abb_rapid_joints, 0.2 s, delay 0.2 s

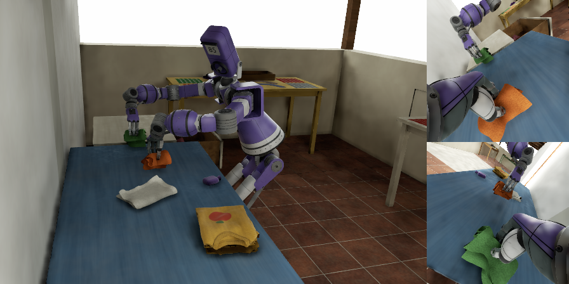R joints 102 40 -68 72 106 -78 -63, 572 -157 891, -1 -1 -100, 0 100 -1, 11, tips 17 36 123, 20 62 125, 4 62 125, -13 59 122. L joints 114 62 -92 94 118 -61 -60, 503 221 892, 0 1 -100, -14 99 1, 14, tips 17 -34 124, 22 -63 126, 4 -62 125, -13 -58 122. Torso joints 379. Base. Camera 734 1923 1560, -27 -91 -32, -96 27 5
T_ROB_R: MoveAbsJ [101.7,39.9,-68.0,71.8,105.9,-77.8,-63.4], vmax, fine, tool0;
T_ROB_R: g_MoveTo 11.1;
T_ROB_R: Set_thumb [17.0,36.3,123.4];
T_ROB_R: Set_index [20.4,62.3,125.5];
T_ROB_R: Set_middle [3.6,62.4,125.2];
T_ROB_R: Set_ring [-13.0,59.1,122.2];
T_ROB_L: MoveAbsJ [114.2,61.9,-91.8,94.0,118.0,-61.5,-59.6], vmax, fine, tool0;
T_ROB_L: g_MoveTo 13.6;
T_ROB_L: Set_thumb [17.3,-34.1,123.8];
T_ROB_L: Set_index [21.5,-63.4,125.5];
T_ROB_L: Set_middle [4.3,-62.0,125.4];
T_ROB_L: Set_ring [-12.8,-57.7,121.5];
Set_torso [379.3];
Set_base [0.0,0.0,0.0];

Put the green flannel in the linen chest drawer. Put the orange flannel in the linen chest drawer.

T_ROB_R: MoveAbsJ [101.7,39.8,-68.0,71.6,106.0,-77.8,-63.5], vmax, fine, tool0;
T_ROB_R: g_MoveTo 0.0;
T_ROB_R: Set_thumb [19.1,63.5,111.2];
T_ROB_R: Set_index [19.8,43.9,118.5];
T_ROB_R: Set_middle [4.5,52.9,121.5];
T_ROB_R: Set_ring [-12.6,56.1,121.1];
T_ROB_L: MoveAbsJ [114.2,61.9,-91.7,93.9,118.0,-61.4,-59.7], vmax, fine, tool0;
T_ROB_L: g_MoveTo 0.6;
T_ROB_L: Set_thumb [18.4,-63.0,111.4];
T_ROB_L: Set_index [20.1,-45.0,118.8];
T_ROB_L: Set_middle [4.7,-52.3,121.2];
T_ROB_L: Set_ring [-11.8,-54.7,120.4];
